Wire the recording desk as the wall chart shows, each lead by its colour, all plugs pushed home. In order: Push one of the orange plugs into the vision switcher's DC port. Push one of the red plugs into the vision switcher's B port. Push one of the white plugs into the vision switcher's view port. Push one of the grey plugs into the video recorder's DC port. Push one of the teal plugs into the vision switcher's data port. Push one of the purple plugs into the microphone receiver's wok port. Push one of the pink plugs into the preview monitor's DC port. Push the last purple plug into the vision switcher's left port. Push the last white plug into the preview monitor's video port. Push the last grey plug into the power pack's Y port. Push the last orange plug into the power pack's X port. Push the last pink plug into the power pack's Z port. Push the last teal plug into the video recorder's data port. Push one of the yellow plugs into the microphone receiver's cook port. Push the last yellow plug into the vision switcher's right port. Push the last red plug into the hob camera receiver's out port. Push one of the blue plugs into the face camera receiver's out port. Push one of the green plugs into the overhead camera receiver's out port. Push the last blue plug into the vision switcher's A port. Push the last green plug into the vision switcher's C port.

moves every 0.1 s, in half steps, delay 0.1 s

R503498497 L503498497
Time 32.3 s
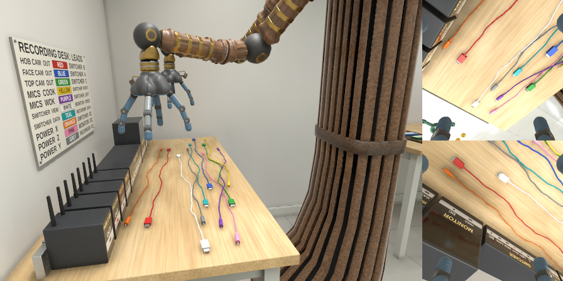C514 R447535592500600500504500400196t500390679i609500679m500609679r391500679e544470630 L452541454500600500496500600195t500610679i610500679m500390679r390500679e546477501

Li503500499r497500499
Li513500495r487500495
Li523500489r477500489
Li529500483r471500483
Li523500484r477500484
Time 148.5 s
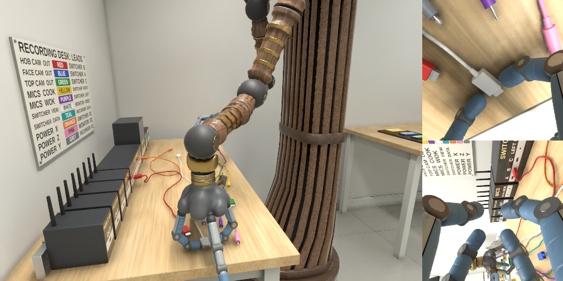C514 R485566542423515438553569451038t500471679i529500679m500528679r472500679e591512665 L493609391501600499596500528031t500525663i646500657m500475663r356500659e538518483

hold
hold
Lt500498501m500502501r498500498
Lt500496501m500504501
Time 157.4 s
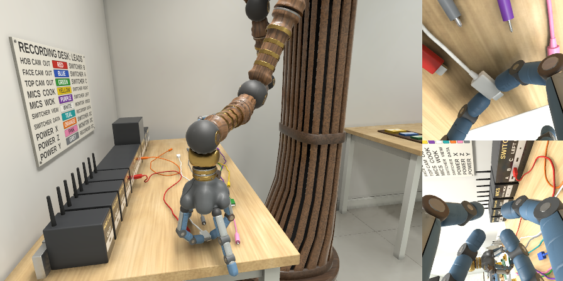C514 R485566542423515438553569451038t500471679i529500679m500528679r472500679e591513665 L494606394500600500589500546017t500518662i632500668m500481661r372500672e539519487

L500466500i492500505
L502478500i492500504
Li491500504
hold
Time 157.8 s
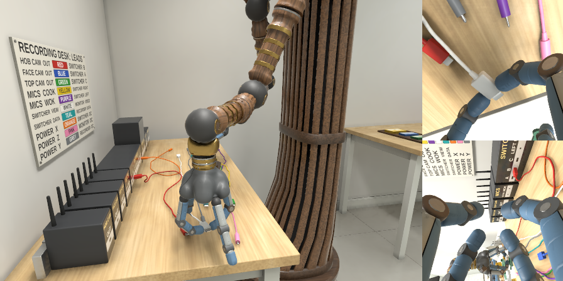C514 R485566542423515438553569451038t500471679i529500679m500528679r472500679e591513665 L494600394500600500589500546017t500518662i622500674m500481661r376500674e539519488

hold
L500510500
L500522500e492496499
L502528502e494496499
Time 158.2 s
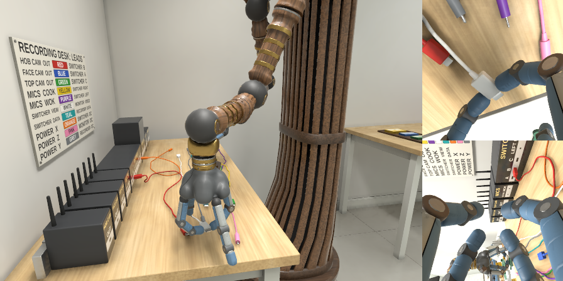C514 R485566542423515438553569451038t500471679i529500679m500528679r472500679e591513665 L494601394500600500589500546017t500518662i616500676m500481661r376500674e539519487

L502526502
L504526501
L502524500r494500497
L502516502t500500499i506499498m500502499r490500494
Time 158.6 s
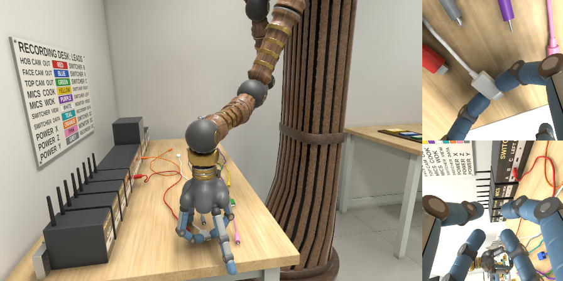C514 R485566542423515438553569451038t500471679i529500679m500528679r472500679e591512665 L494607394500600500589500546017t500518662i617501676m500481661r376500674e538518487

L502512502t500504500i514499493m500497500r485500489
Lt500507500i520499488m500494501r490500492
Lt500506501i519500488m500493502r486500488
Li519500485r487500489
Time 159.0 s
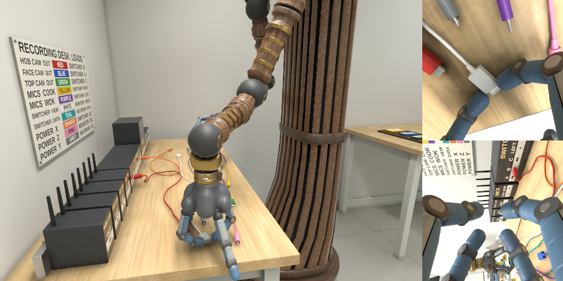C514 R485566542423515438553569451038t500471679i529500679m500528679r472500679e591513665 L494609394499600502589500546026t500523662i633500668m500478662r366500667e538518486

Li516500486m500498501
Li508500493r492500493
Li501500500r496500496
Lr498500498
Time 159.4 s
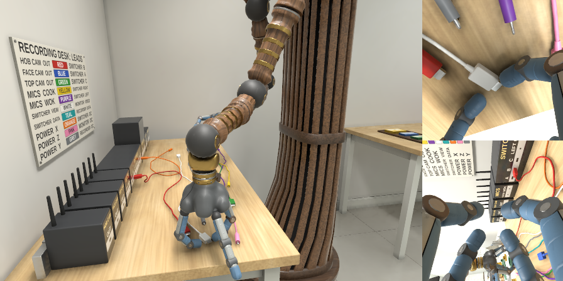C514 R485566542423515438553569451038t500471679i529500679m500528679r472500679e591512665 L494609394500600500589500546031t500525663i649500654m500475663r356500659e538519486

Li497500503
L502488502
L502474500
L505464493
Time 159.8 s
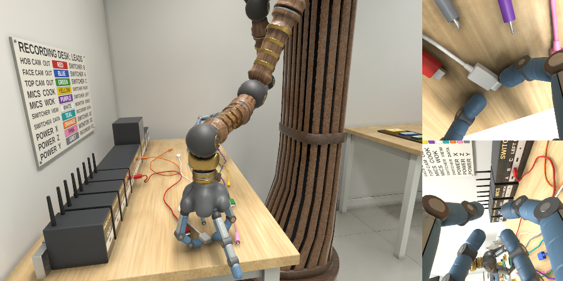C514 R485566542423515438553569451038t500471679i529500679m500528679r472500679e591512665 L494608394500600500589500546031t500526663i646500658m500475663r354500657e539519487

L508458487
L511456483500498500500
L510458485
L507474491
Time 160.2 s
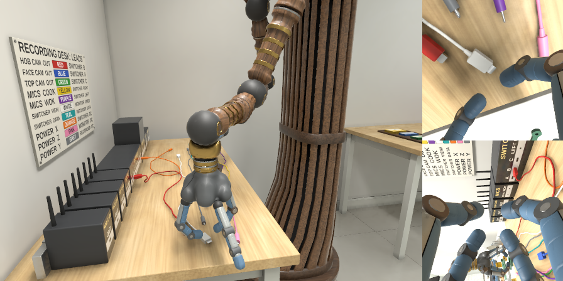C514 R485566542423515438553569451038t500471679i529500679m500528679r472500679e591512666 L496598391500600499588500547031t500526663i646500658m500475663r354500657e538518486

hold
hold
L500498502
L500500502
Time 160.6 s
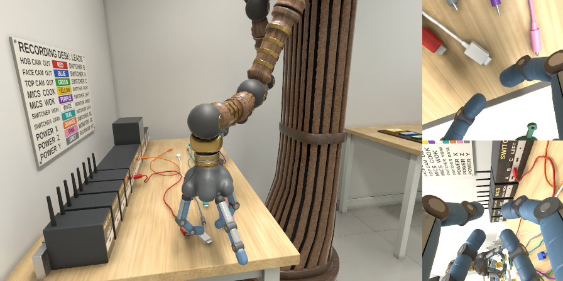C514 R485566542423515438553569451038t500471679i529500679m500528679r472500679e591512665 L496597390500600500588500547031t500526663i646500658m500475663r354500657e537518486

L499512510500496502500
L495524519500490502500e500502514
L494538527500486500500
L491544531500484500500
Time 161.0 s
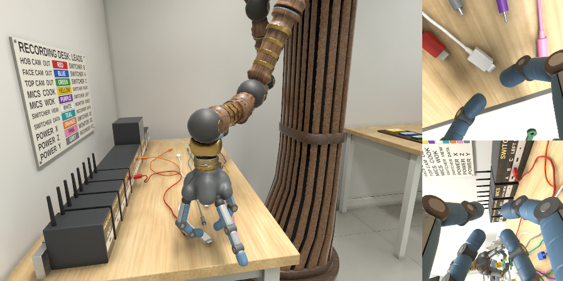C514 R485566542423515438553569451038t500471679i529500679m500528679r472500679e591513665 L495600393500600500586501551031t500526663i646500658m500475663r354500657e538518487

L495540519
L499530508
L502524502
L502518500
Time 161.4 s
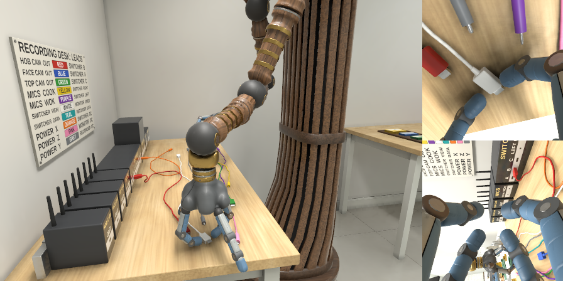C514 R485566542423515438553569451038t500471679i529500679m500528679r472500679e591513665 L494609396500600500583500556031t500526663i646500658m500475663r354500657e539519489

L502508500
hold
Lt500496501m499504501
hold
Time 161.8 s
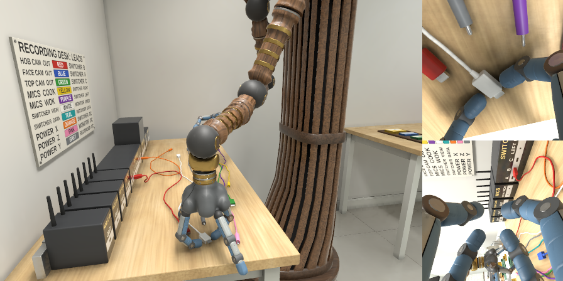C514 R485566543423515438553569451038t500471679i529500679m500528679r472500679e591513665 L494610396500600500583501556030t500525662i646500658m500475662r354500657e539519488

Lt500496501m500504501
Lt500496501m500504501
Lt500496501m500504501
Lt500496501m500504501
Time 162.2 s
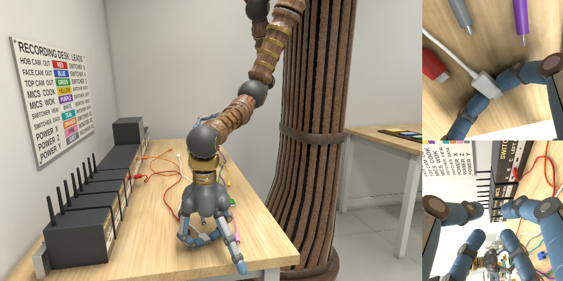C514 R485566543423515438553569451038t500471679i529500679m500528679r472500679e591513665 L494610396500600500583501556019t500519662i646500658m500480663r354500657e539519488

Lt500500499i499500501m500502498r501500501
Lt500498497i493500506m500505496r506500506
Lr507500506
Li492500506r508500506
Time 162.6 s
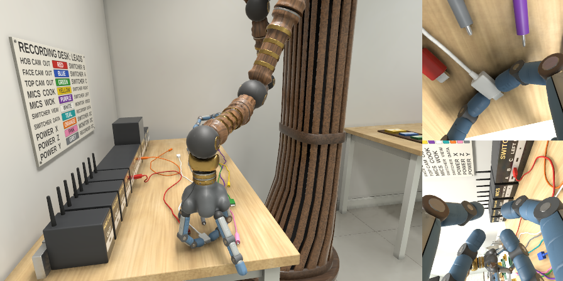C514 R485566542423515438553569451038t500471679i529500679m500528679r472500679e591513665 L494610396500600500583501556017t500518661i643500661m500482661r356500660e539519488

Li492500506m500505498r510500507
Li492500506r506500505
hold
Li492500506r499500499
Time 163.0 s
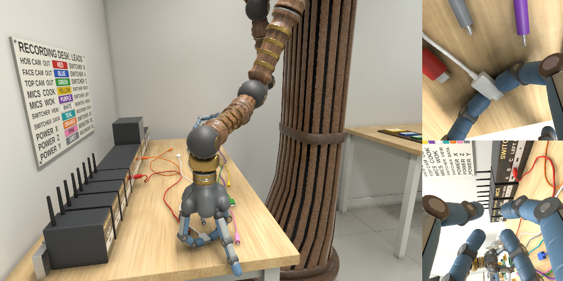C514 R485566542423515438553569451038t500471679i529500679m500528679r472500679e591513665 L493610396499600500583501556017t500518661i639500663m500482662r371500671e539519488

L504500501
L504492501i492500506r503500502
L504486501i492500506r505500503
L502480500i492500505
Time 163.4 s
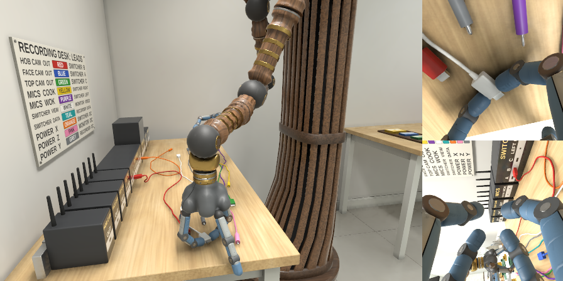C514 R485566542423515438553569451038t500471679i529500679m500528679r472500679e591513665 L494609396499600500583500556017t500518661i635500666m499482662r371500671e539519488

L502474500i492500505r502500501
L502470502t500497499i492500505r502500501
L502468502i492500505r502500501
L500466502
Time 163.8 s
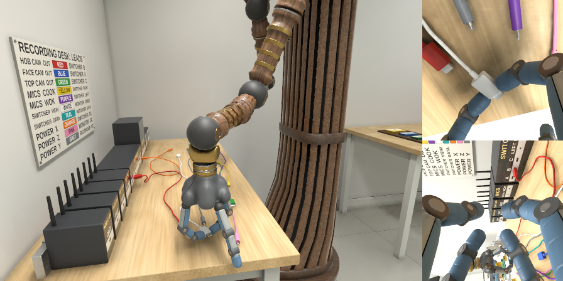C514 R485566542423515438553569451038t500471679i529500679m500528679r472500679e591513665 L494603396500600499583501556017t500518662i624500674m500482662r376500674e540520490

L500472500r503500501e489496504
L502486500
Lm500505497r503500501
Lr504500502
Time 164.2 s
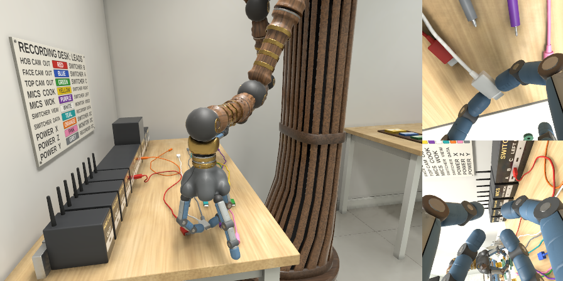C514 R485566542423515438553569451038t500471679i529500679m500528679r472500679e591513665 L494600396500600500583501556017t500518662i621500675m500482662r379500675e539519490

hold
Lr504500502
L504496501t500496497i500500499m500507496
L514488500503506507500t500494496m500509494r501500500
L524480502504514513500i499500500
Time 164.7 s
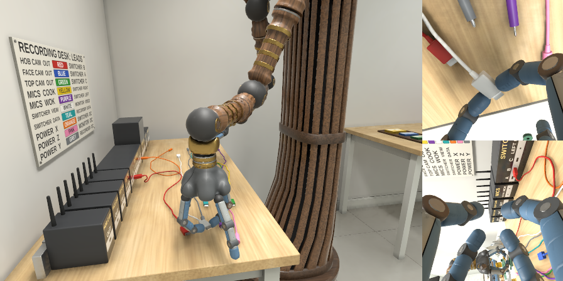C514 R485566542423515438553569451038t500471679i529500679m500528679r472500679e591513665 L494599396499600500583501555016t500518662i620500675m500482662r384500677e539519490

L531470507506522517500i496500502
L532464515507528519500
L525464522507530521500r501500500
L514466528507532521500
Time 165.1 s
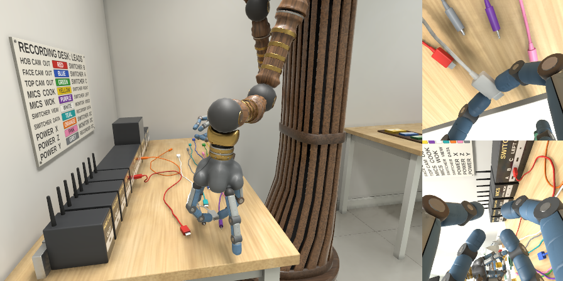C514 R485566542423515438553569451038t500471679i529500679m500528679r472500679e591513666 L500593399487599505591510540016t500518662i617500677m500482662r384500677e548523491

L505470535509532520500
L500472540509532518500e528506500
L493474547509532518500
L488476553511532520500
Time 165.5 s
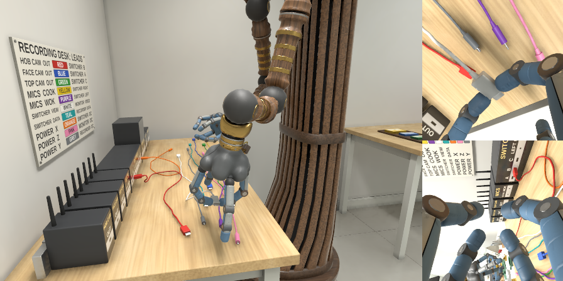C514 R485566542423515438553569451038t500471679i529500679m500528679r472500679e591513665 L500586406476596515596521518016t500518662i616500677m499482662r385500677e558525491

L483478556513532520500
L481480560513532518500
L478484563513532518500e520502499
L476486567513530520500e518502499
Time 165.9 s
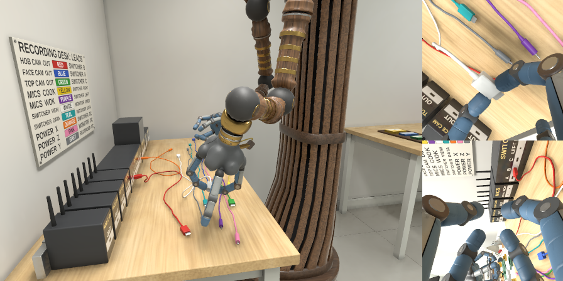C514 R485566542423515438553569451038t500471679i529500679m500528679r472500679e591513665 L496582419469590529594533497016t500518662i616500677m499482662r385500677e566527490

L473486571515530520500e516502500
L471486574515530520500e522502491
L470488576517530521500e524502489
L470490578517530519500
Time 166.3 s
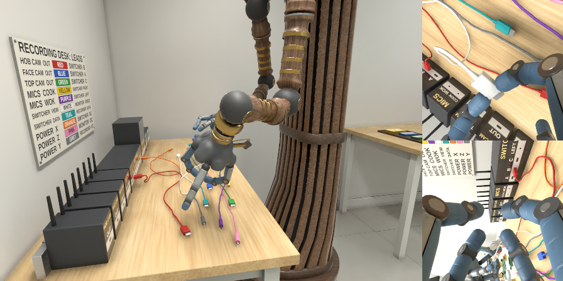C514 R485566542423515438553569451038t500471679i529500679m500528679r472500679e591512665 L488578437464581547584550479016t500518662i616500677m499482662r385500677e573527488

L469490582519528519500
L467490586519526521500
L469492586519526521500
L470492591521526521500
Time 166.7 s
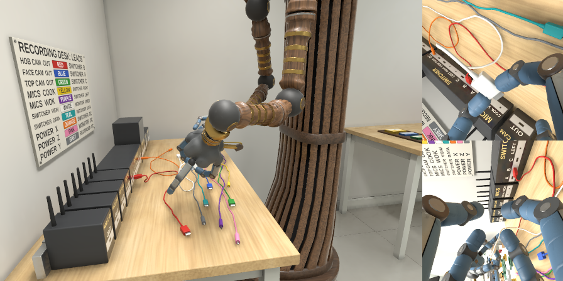C514 R484566542423515438553569451038t500471679i529500679m500528679r472500679e591512665 L482576453465570562573562471016t500518662i616500677m499482662r385500677e574528488

L470490595523524520500
L472490595523524520500
L471490597523522520500
L473492599523522520500
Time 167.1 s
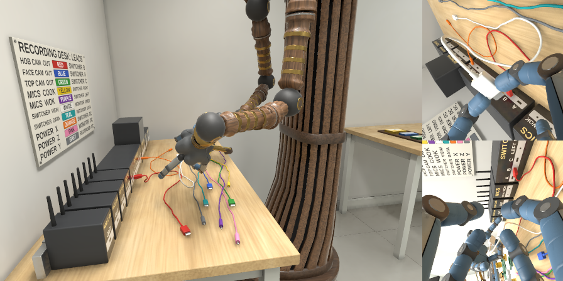C514 R485566542423515438553569451038t500471679i529500679m500528679r472500679e591512665 L475574474468553578557577470016t500518662i616500677m499482662r385500677e573528489

L479492602525520520500
L481490602527518520500
L483490603527518520500e481498519
L485488603527518520500e476498525
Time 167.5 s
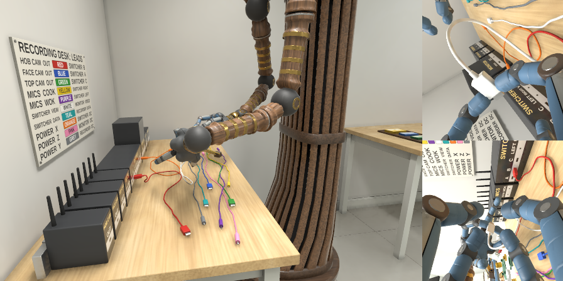C514 R485566542423515438553569451038t500471679i529500679m500528679r472500679e591512665 L469571499476530592538590481016t500518662i616500677m500482662r385500677e570527492

L488490605527516520500e483498522
L492492604527512520500e487498520
L498494605529510521500
L505498600527508520500
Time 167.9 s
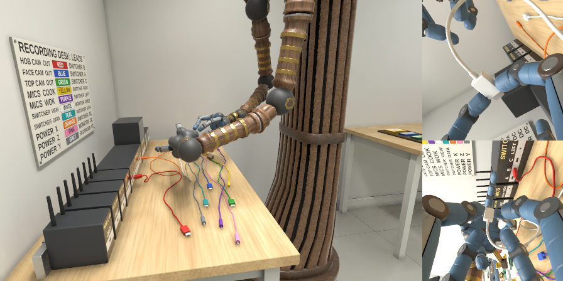C514 R484566543423515438553569451038t500471679i529500679m500528679r472500679e591513665 L467569519482510598524597495016t500518662i616500677m500482662r385500677e567527496

L509500576522504515500
L509502550517502511500
L508502526
L505500507502500502500
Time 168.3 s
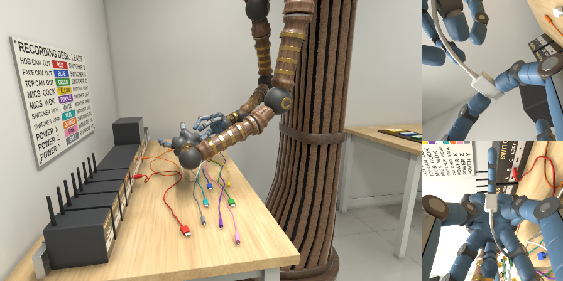C514 R485566543423515438553569451038t500471679i529500679m500528679r472500679e591512665 L468568535485493599514599509016t500518662i616500677m500482662r385500677e566527498

hold
L502500498
hold
hold
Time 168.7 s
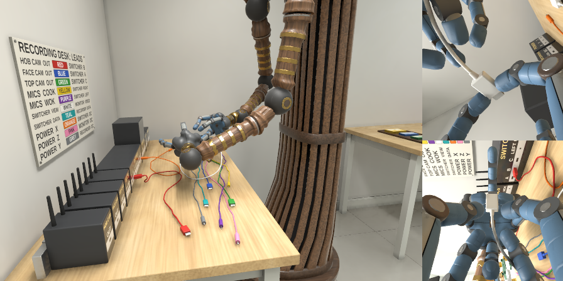C514 R485566543423515438553569451038t500471679i529500679m500528679r472500679e591512665 L469569535485493599513599509016t500518662i616500677m500482662r385500677e566527498

hold
hold
hold
hold
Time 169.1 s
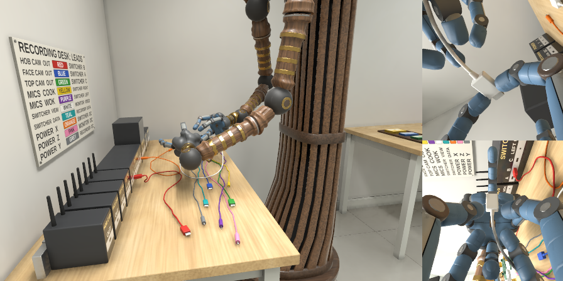C514 R485566543423515438553569451038t500471679i529500679m500528679r472500679e591512665 L469569535485493599513599509016t500518662i616500677m500482662r385500677e566527498

hold
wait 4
R491500493502500500500
R480500485
R475500480502500500500
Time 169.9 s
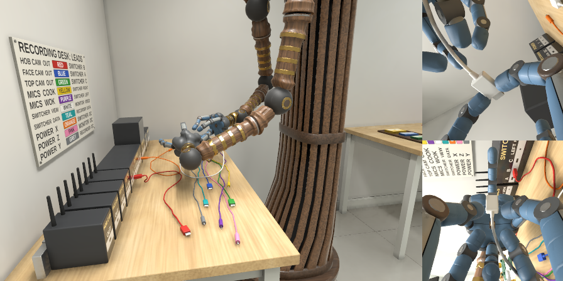C514 R483566542423515439553569451038t500471679i529500679m500528679r472500679e591513664 L469569535485493599513599509016t500518662i616500677m500482662r385500677e566527498

R473502478
R475502480
R480502483t500502500i498500500m500498500r501500500 L502498500
R482502485t500503499i495500498m500495498r504500498
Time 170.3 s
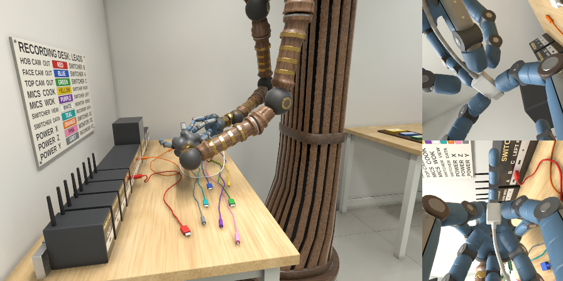C514 R477567537423516439553570451038t500471679i528500679m500528679r472500679e589516659 L469569535485493599513599509016t500518662i616500677m500482662r385500677e566527498

R484502485t500502500i498500500m500499500r501500500
R491502491
Rm500501501
Ri501500500
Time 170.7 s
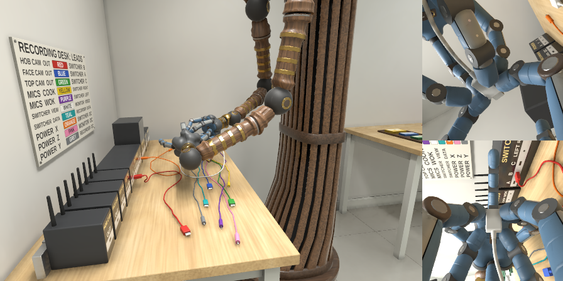C514 R474567535423516439553570451034t500473679i526500679m500527679r473500679e587518655 L469569535485493599513599509016t500518662i616500677m500482662r385500677e566527498

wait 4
R502500498
hold
hold
hold
R502498502
Rt500503500i498500500m500497500r502500500
Rt500508500i492500500m500495500r508500500
